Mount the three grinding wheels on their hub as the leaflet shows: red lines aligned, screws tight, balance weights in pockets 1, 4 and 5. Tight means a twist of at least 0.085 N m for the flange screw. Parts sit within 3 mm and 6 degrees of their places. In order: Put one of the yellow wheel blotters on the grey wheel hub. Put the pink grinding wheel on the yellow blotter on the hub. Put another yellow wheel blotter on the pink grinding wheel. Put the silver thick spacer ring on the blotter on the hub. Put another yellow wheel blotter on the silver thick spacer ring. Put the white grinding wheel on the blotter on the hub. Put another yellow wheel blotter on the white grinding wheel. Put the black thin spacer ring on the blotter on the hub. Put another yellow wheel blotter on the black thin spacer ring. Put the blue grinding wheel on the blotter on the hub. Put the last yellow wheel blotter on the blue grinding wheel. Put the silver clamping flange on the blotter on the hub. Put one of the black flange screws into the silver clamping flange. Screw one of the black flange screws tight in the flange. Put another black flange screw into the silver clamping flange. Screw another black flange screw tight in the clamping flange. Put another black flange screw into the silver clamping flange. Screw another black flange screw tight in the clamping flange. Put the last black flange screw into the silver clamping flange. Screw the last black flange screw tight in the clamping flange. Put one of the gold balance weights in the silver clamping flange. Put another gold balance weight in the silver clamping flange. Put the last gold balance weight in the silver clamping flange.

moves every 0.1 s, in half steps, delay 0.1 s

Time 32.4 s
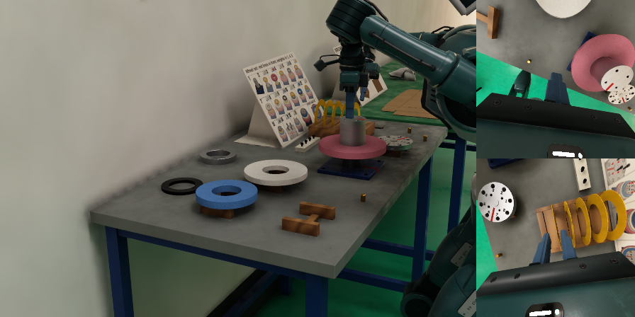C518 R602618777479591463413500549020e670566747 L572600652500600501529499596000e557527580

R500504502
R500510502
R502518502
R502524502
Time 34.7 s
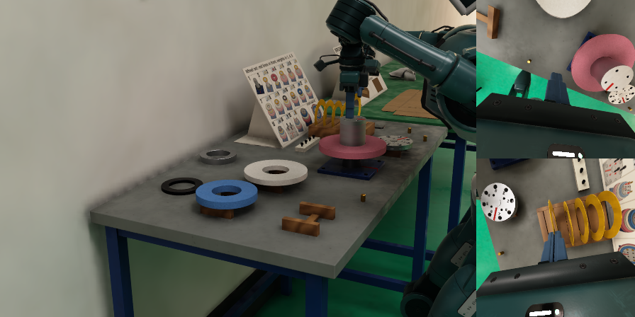C518 R602613777479591463413500549000e670565747 L572600652500600501529499596000e557527580

R488440438472516480500
R483450413461522473500
R480460396456526468500e485498504
R477466388452528465500e490498503
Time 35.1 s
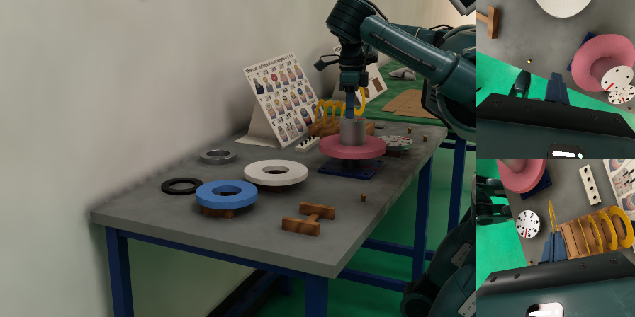C518 R600601763487584447422525557000e667565748 L572600652500600501529499596000e557527580

R477472384450528465500e494500503
R475478384448530465500e500504502
R473482385448530465500e504506501
R473488387448530463500e508506501
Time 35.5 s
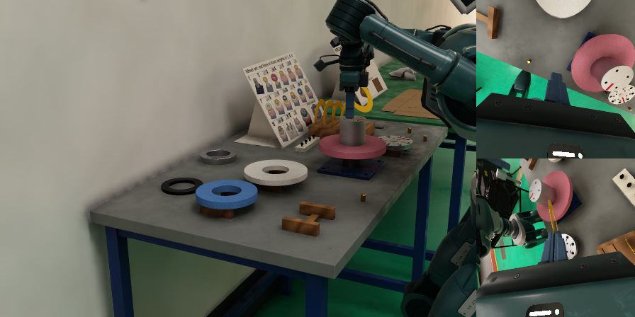C518 R595596739493563423446562556000e666565748 L572600652500600501529499596000e557527580

R472496391450530465500
R472506393450530465500
R473520400450530465500
R472532409450530465500
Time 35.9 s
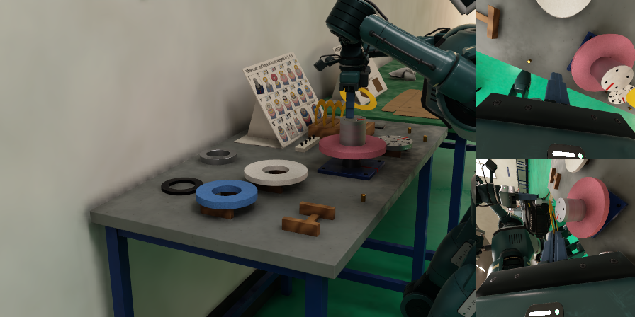C518 R589595716489536407476590537000e668566748 L572600652500600501529499596000e557527580

R475544428458528470500
R481550445467522475500
R488544466480514485500
R494532483489508492500
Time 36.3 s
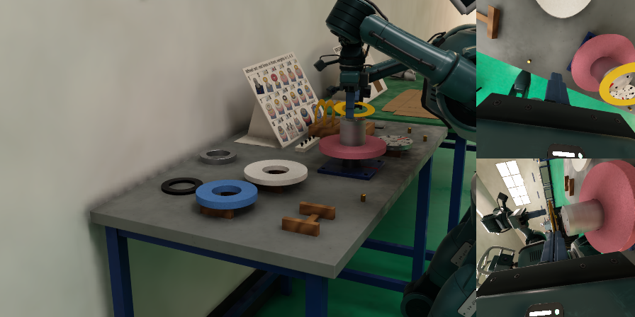C518 R585604702478513403501599513000e668569747 L572600652500600501529499596000e557527580

R499518496
hold
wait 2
R500502500
R498504498
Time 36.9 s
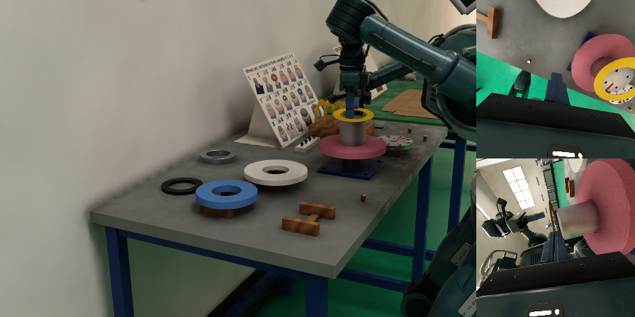C518 R585607701475510404503599510000e667570747 L572600652500600501529499596000e557527580

R499508496
R498512498
R500510500
R500506502
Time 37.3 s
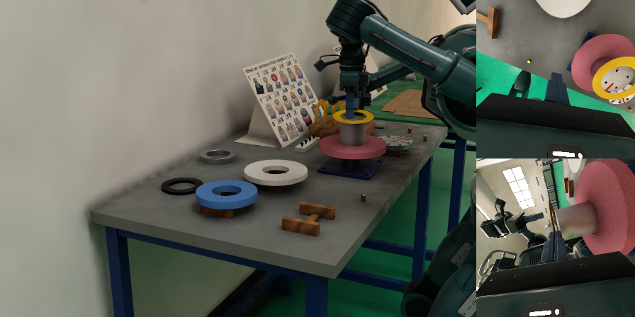C518 R585609700475511404503599510000e666571747 L572600652500600501529499596000e557527580

R502504502
R502504502498500502500
R500506502494500501500
R500510502492500501500
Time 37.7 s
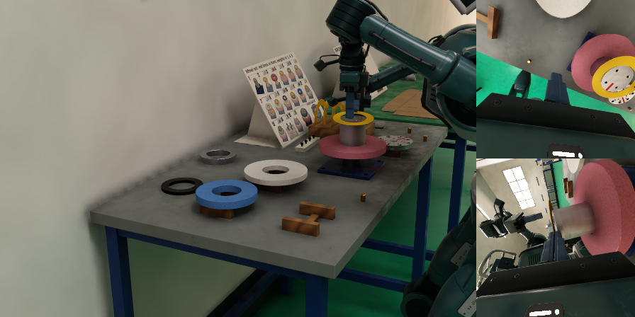C518 R585610700475510404502600510000e666571747 L572600652500600501529499596000e557527580

R500512500492500503500
R500510500492500503500
R500508500492500503500
R500508500494500501500
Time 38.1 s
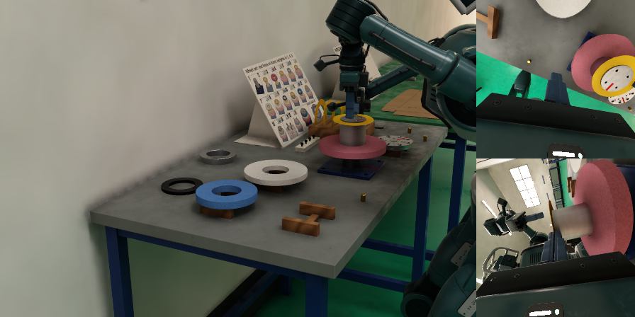C518 R585612701475503403501600503000e664573748 L572600652500600501529499596000e557527580

R500506500
hold
hold
R500510500
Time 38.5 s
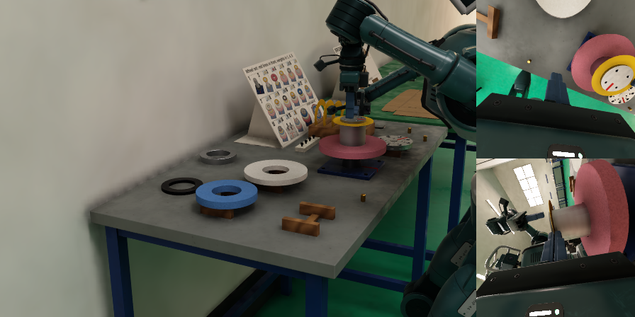C518 R585613701475501403500600501000e663574747 L572600652500600501529499596000e557527580

R500522500e484504502
R500540500
R498548500
R500546500500500500500
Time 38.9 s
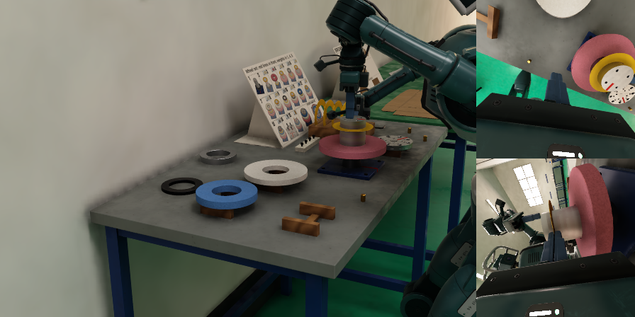C518 R585619700475501403500600501000e661575748 L572600652500600501529499596000e557527580

R500530500
R500514500
R500506498
hold
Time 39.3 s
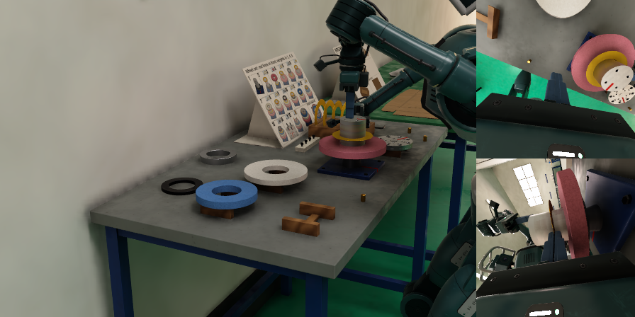C518 R585624700475500403500600500000e658578747 L572600652500600501529499596000e557527580

R500500500
R500500502500500500510
R500500502502500498508
R500500500506500499500 L498500500
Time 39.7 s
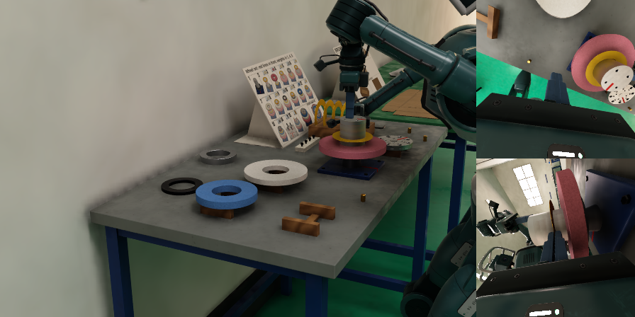C518 R585624701475500403500600500006e658578747 L572600652500600501529499596000e557527580

R500500500515500496500
R500502498523500493500 L498500498
R500506498531500492500
R500508500536500491500
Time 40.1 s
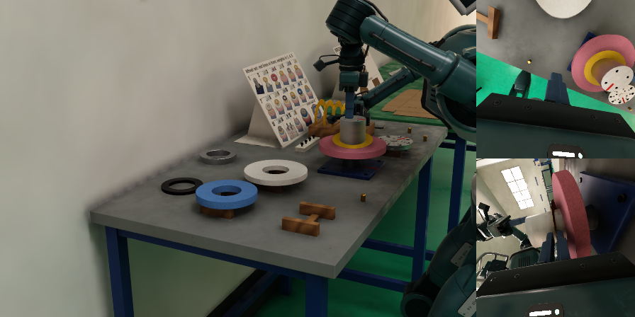C518 R585625700476514404504599513007e660576748 L572600652500600501529499596000e557527580

R500508502536500491500 L498500498
R500508502536500491500
R502506512531502492500 L496500497
R503502525525502493500
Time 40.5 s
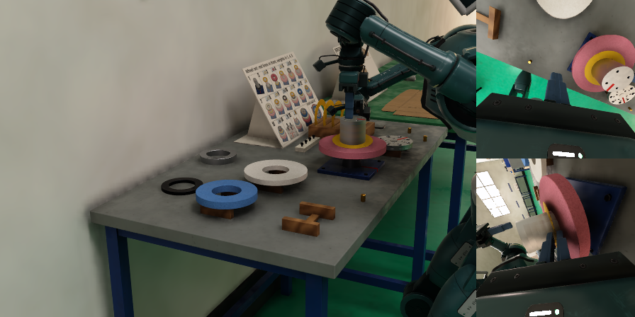C518 R585626700478539411510592538007e664571748 L572600652500600501529499596000e557527579

R490498533523504497500 L498500498
R465496534524506501500 L498500498
R431496533530512504500 L497500496
R403494529533518508500
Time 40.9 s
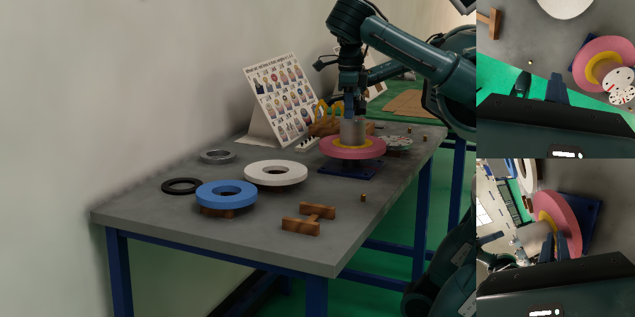C518 R580626707475555420512584554007e665570748 L571600651500600501529499596000e557527579

R389494527537522511500 L496500497
R387494529537522511535e439496502
R387494529537522511500e434492499 L498500498
R387496529539522511500e424488496 L498500498
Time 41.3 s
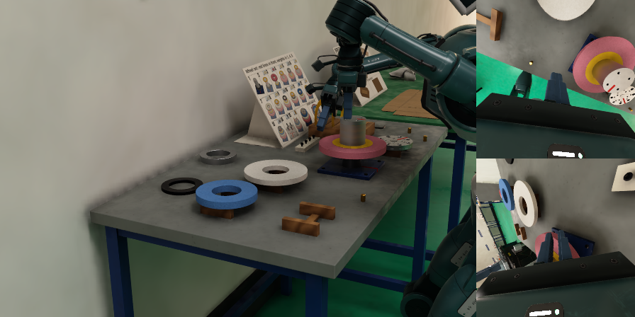C518 R557625713460571441516568571015e655570748 L571600651500600501529499596000e556527578

R387500529539522511500e420490491 L498500498
R387500529539522509500 L498498498
R389504529537522509500 L496498497
R391508532537520511500
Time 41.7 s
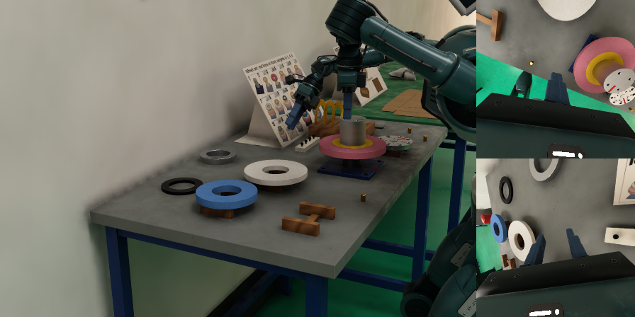C518 R534625719448580469523548585042e639568746 L570600650500600501529499596000e556528578

R393516532539520511500 L498500498
R393520532539522511500 L498500498
R393526530539522511500 L499500496
R395532530539522509500
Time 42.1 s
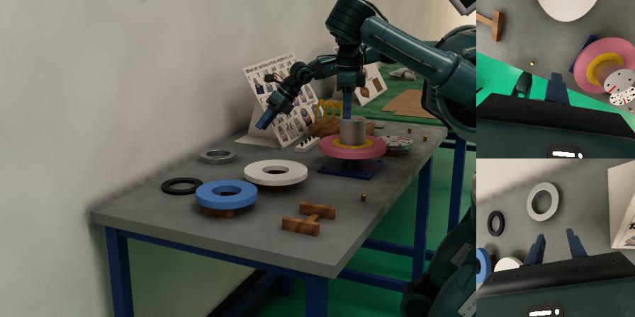C518 R511628725439579499533527590042e620567739 L570600650500600501529499596000e556527577

R399536531539522509500 L498500498
R405536530537520511500
R424538522531516508500 L498500500
R445540517524512505500 L498500500
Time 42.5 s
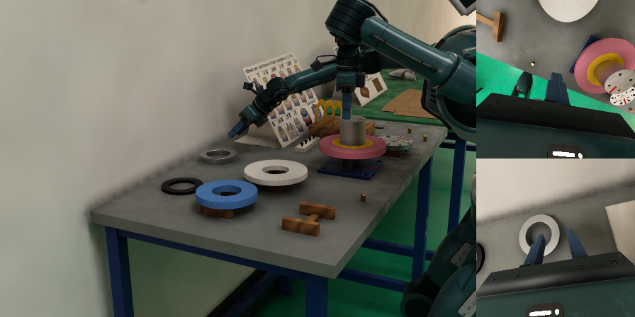C518 R490635731435571527544506589042e600572724 L570600649500600501529499596000e556527577

R470536510514508504500
R489528505
R500516502
hold
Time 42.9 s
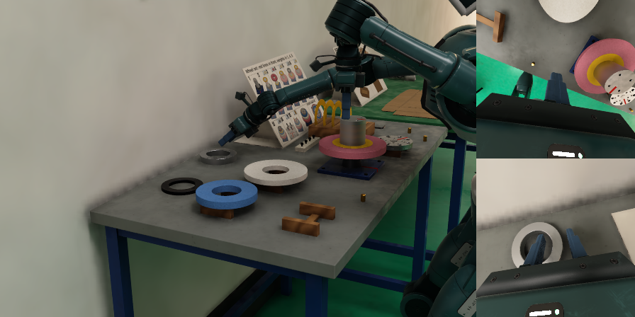C518 R485641732435567536548500587042e592579712 L569600649500600501529499596000e556528576

R500504500
hold
hold
hold
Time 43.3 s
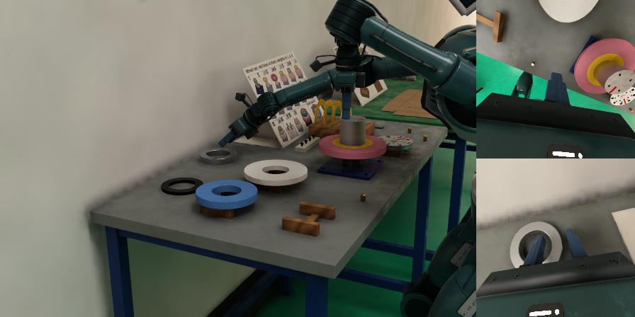C518 R485641733435567536548500587042e591579711 L569600649500600501529499596000e556528576

R500502498
R500506498
R501510496
R503512496
R503512496
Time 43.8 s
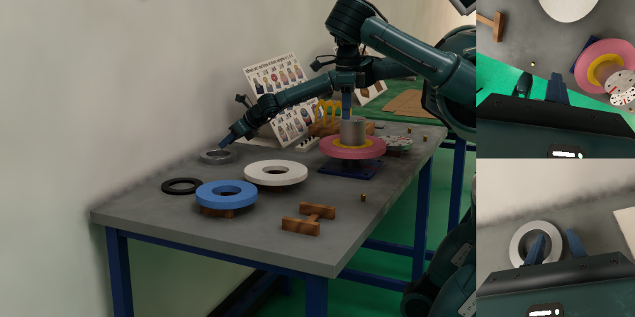C518 R485643732435567536548500587042e591580711 L569600649500600501529499596000e556528576

R502512498
R500510498
R500510498
R500512498
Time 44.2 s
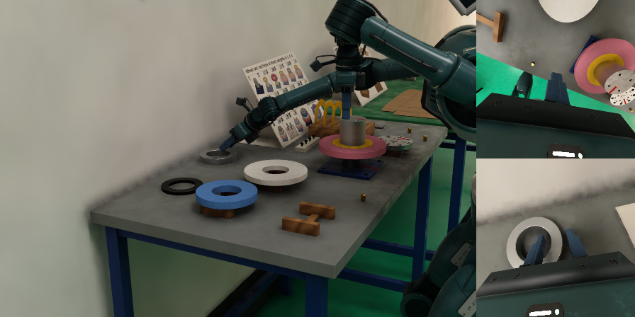C518 R485645731435567536549500587042e591581710 L569600649500600501529499596000e556528576

R500512500
R500512500
R500512500
R500512500
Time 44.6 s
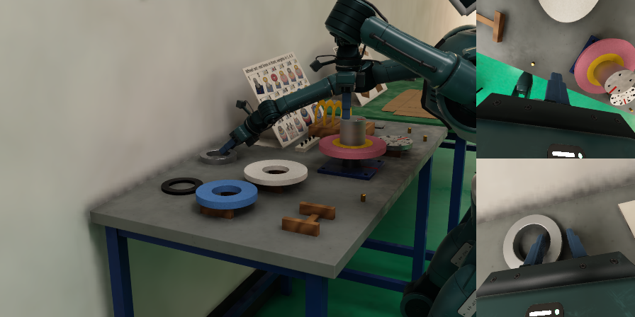C518 R485648731435567536549500587042e591583709 L569600649500600501529499596000e556528576

R500510500
R500506500
R500504500
hold
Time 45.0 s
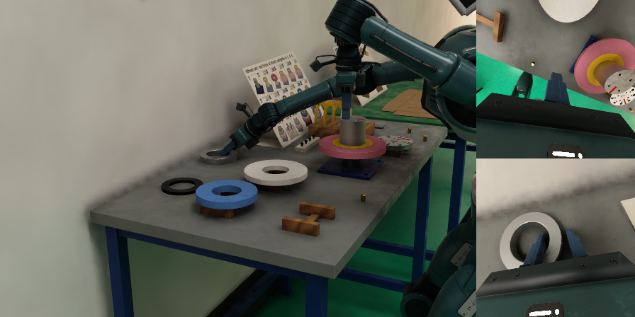C518 R485649731435567536548500587042e591584708 L569600649500600501529499596000e556528576

hold
R500500500500500500460
R500500500500500500460
R500500500500500500460
R500500502500502500467
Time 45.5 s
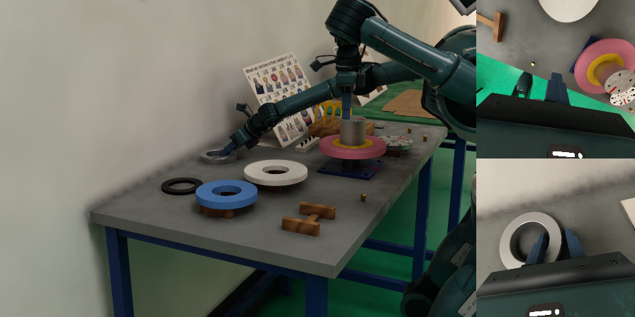C518 R485650731435567536548500588034e591584707 L569600649500600501529499596000e556528576

hold
R500502500500500500500
hold
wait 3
R504492499
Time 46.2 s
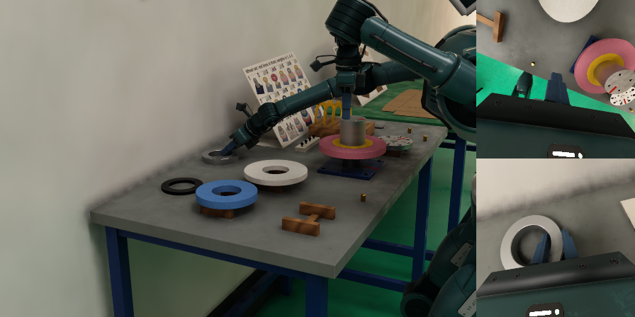C518 R485649731435567536549500587024e590584707 L569600649500600501529499596000e556528576

R512480498500496500500
R531466492500492500500e532454565
R551460485500488502500
R576470478500482502500 L502500498
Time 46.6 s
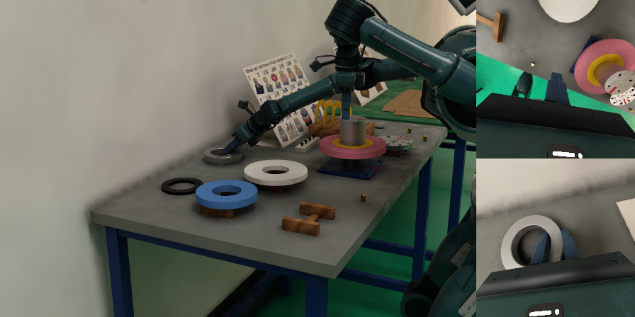C518 R488646731435567535546499589024e594580714 L569600649500600501529499596000e556527576

R590486474498478500500
R597492473498478500500
R595494470498478502500e582484564
R586500473500478502500e572490548
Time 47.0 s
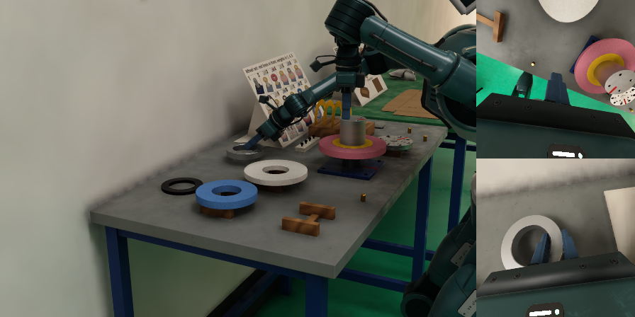C518 R506643726430567525533499594024e609573732 L569600649500600501529499596000e556527576

R578506476500480500500e564494537
R563514480498484500500
R549520484498488502500
R532516490500492502500
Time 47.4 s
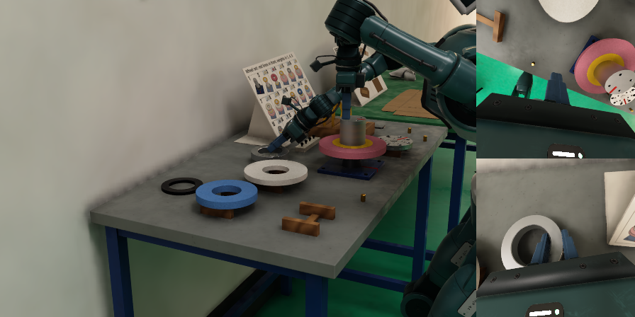C518 R523645721428567515520499598024e623572741 L569600649500600501529499596000e556527576

R519510494500496500500
R508502497
hold
R502498498498500502500
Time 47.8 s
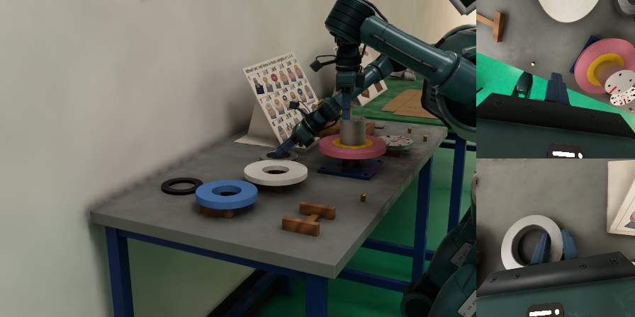C518 R528647720427567513516499599024e627574742 L569600649500600501529499596000e556527576

R500498500
hold
hold
R500502498
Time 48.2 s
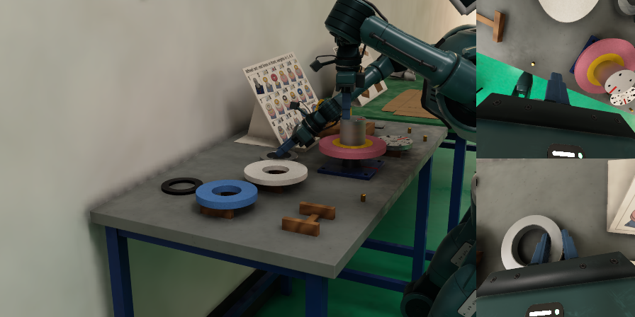C518 R528648720427567512516500599024e627574742 L569600649500600501529499596000e556527576

R500508498
R500510498
R500510500
R500512500
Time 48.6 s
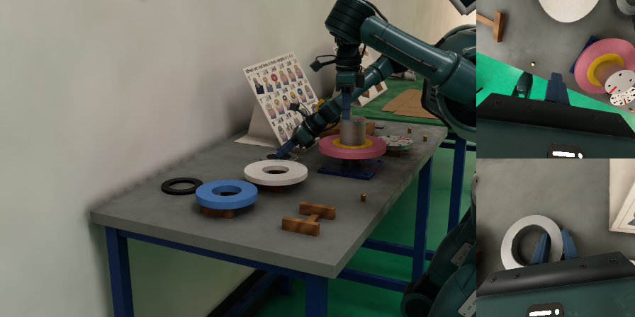C518 R528649719427567512516501599024e627575742 L569600649500600501529499596000e556527576

R500498500500500500500
R502498500
hold
hold
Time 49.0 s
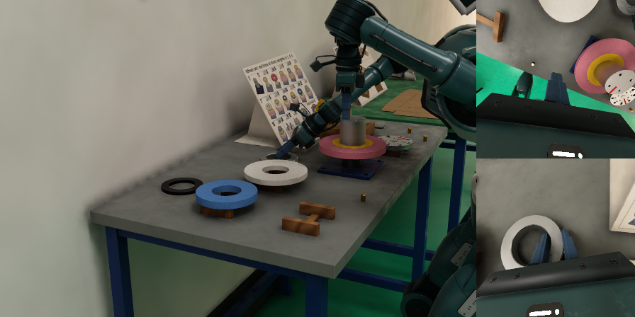C518 R528649719427567511516501599024e627575742 L569600649500600501529499596000e556527576

hold
hold
R500500500502500500517
hold
hold
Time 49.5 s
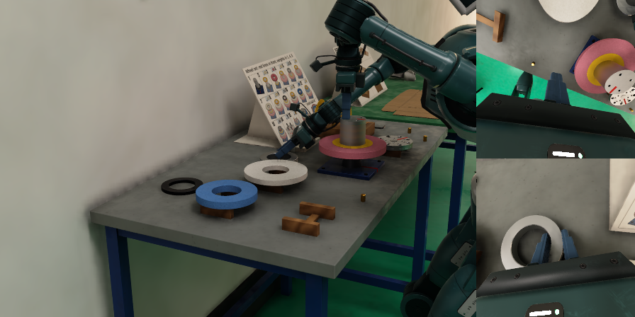C518 R528649720426567512516500599025e627575742 L569600649500600501529499596000e556527576

hold
L498500500
R500494500 L490506503500498500500
R500486500 L475514507500496500500
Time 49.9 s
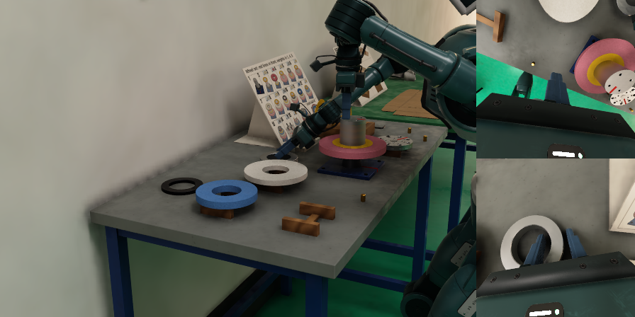C518 R528649720426567512516500599041e627575742 L569600649500600501529499596000e556527576

R500472500500500498500 L450526511500494500500
R499460496499498494500 L429536515502490500500
R492460483496496481500 L417544517502488500500
R486468468494496467500 L413546519502486500500
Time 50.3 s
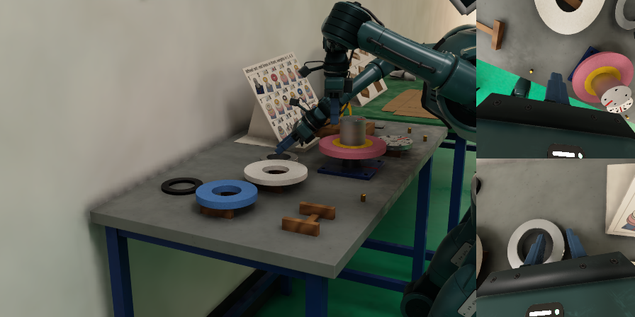C518 R528643719428568512516500599041e628572743 L560604651500600501525499597000e554532578

R480472455494494457500 L411546520502486500500
R479474449493492449500e423458457 L411546518502488500500
R479474443491492444500 L413544519502488500500
R482474441490492442460 L412544521502488500500
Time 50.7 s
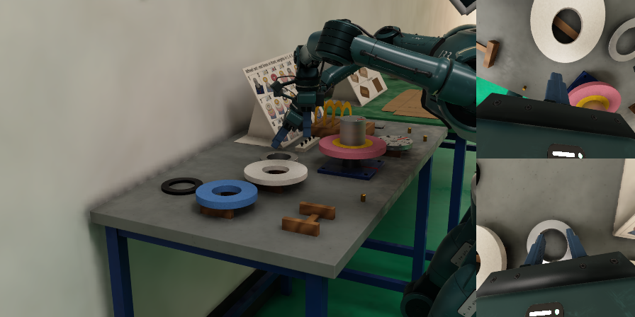C518 R524637711449586507512499599041e616561737 L542614655501600502516498599000e551541581

R483474443491490444500 L414544521502488502500
R485472446491490448500 L419542519502488502500
R490478456493494459500 L438532514502490502500
R494486469496496473500 L458522511502494500500
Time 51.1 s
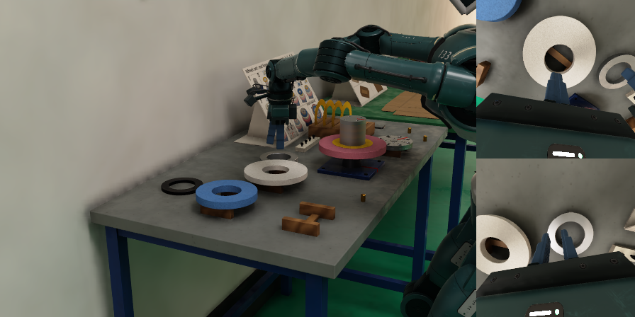C518 R520631700487599499505502600018e598559722 L524623659501600503507497600000e551552589

R498492486498498486500 L479510505
hold
L500500502
hold
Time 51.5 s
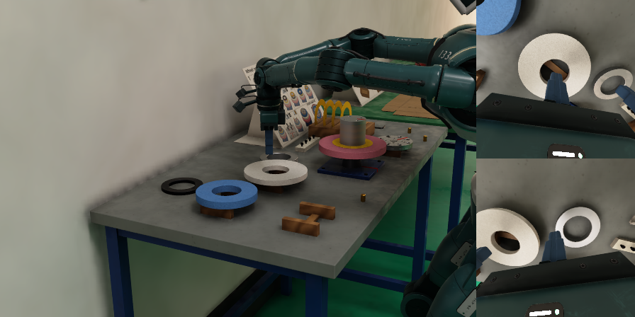C518 R520629695500600497504503600000e592560714 L518626660501600504504496600000e552557593

hold
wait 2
B501500496
B506500483
B512500464
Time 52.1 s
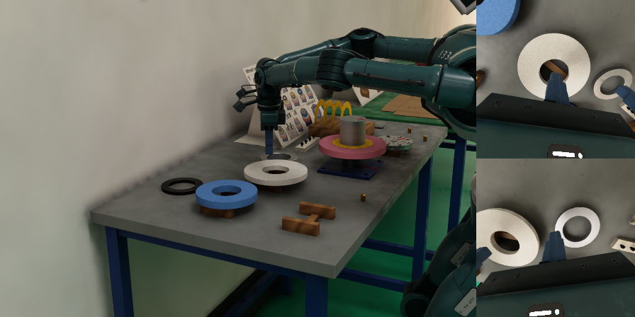C518 R520629696500600497504503600000e592560714 L518626661500600504504496600000e552557593

R498502502 B517500449
B519500442
L500500500 B518500445
B514500457
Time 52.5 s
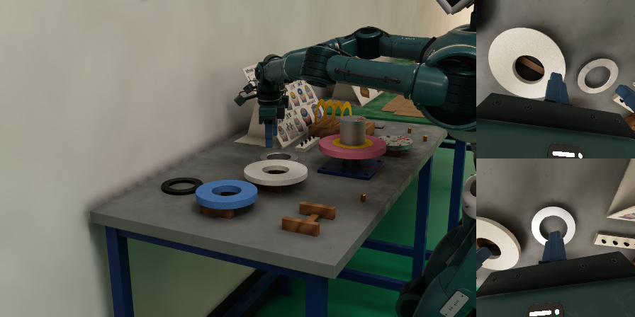C518 R526629715500600497517503599000e600560723 L520627680501600504517496598000e544557608

B508500476
hold
hold
hold
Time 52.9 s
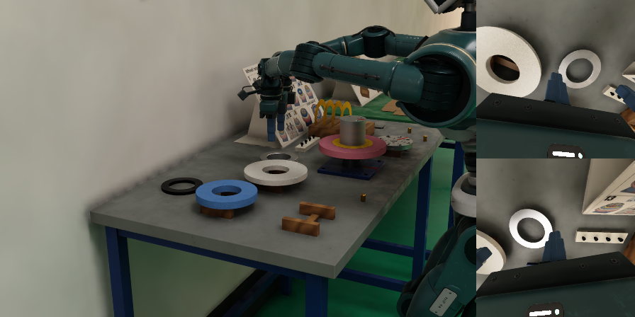C518 R531629726499600497525503597000e606560728 L522627692501600503526496597000e541557619

hold
hold
hold
R500502500 L500502500
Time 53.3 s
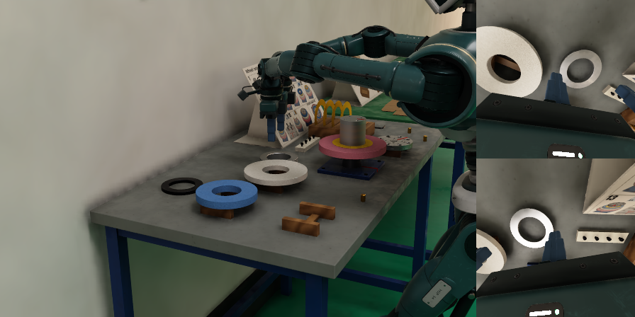C518 R531629725499600497525503597000e605560728 L522627691501600504525496597000e541557618

R500516500 L500516500
R500536500 L500536498
R502558498 L500556498
R502566498 L498568498
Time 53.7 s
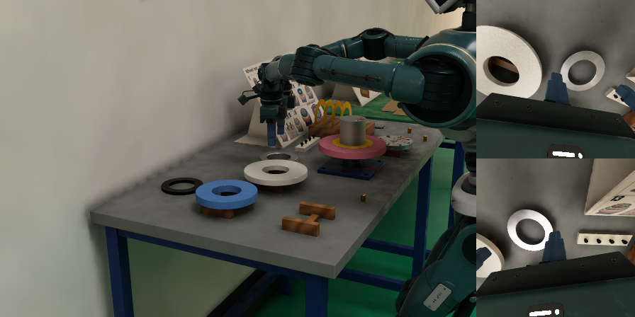C518 R531634725499600497525503597000e605562728 L522631691501600504525496597000e541559618

R500554500 L500556498
R498534500 L500534498
R500514500 L500514500
hold
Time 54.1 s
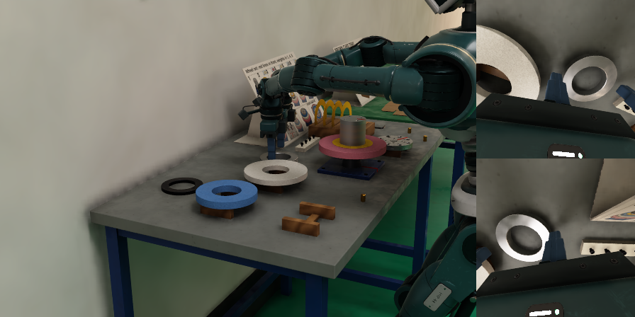C518 R531644725499600497525503597000e604568727 L522641691501600503525496597000e541565619

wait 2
R500500500
R502502500 L502502500
R504504501 L504506501
R506506499 L504508503
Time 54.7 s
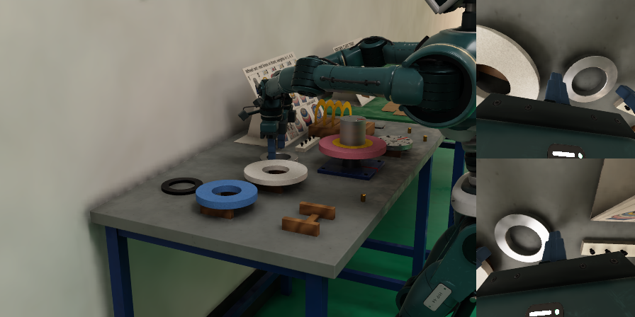C518 R531644725499600497525503597000e604568727 L522642691501600504525496597000e541565619

R506506499 L506510503
R506508499 L506510503
R504508499 L506510501
R502508498 L504510503
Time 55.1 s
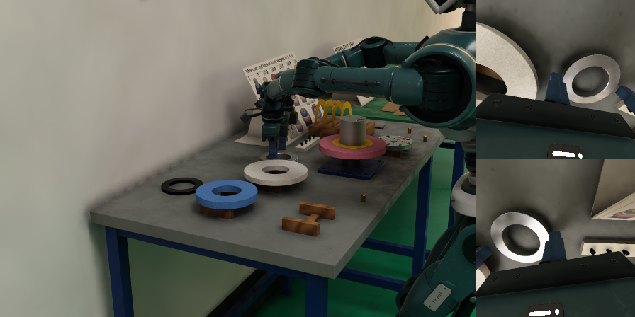C518 R533646725499600497525503597000e605568728 L523644691501600504525496597000e542567620

R500508500 L504512503
R500510500 L502512502
R500510498 L502512500
R500510498 L502512502
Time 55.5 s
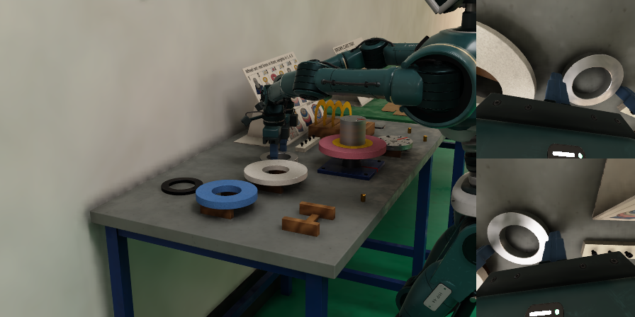C518 R533648725499600497525503597000e605569728 L524646692501600504525496597000e542568621

R498510498 L502512502
R498510500 L500512502
R500510500 L500510502
R500508500 L500508502
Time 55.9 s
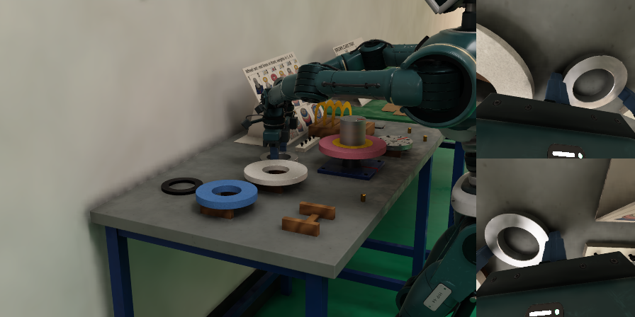C518 R533650725499600497525503597000e604570727 L524649692501600504525496597000e543570621

L500506500
R500502500 L500504500
hold
hold
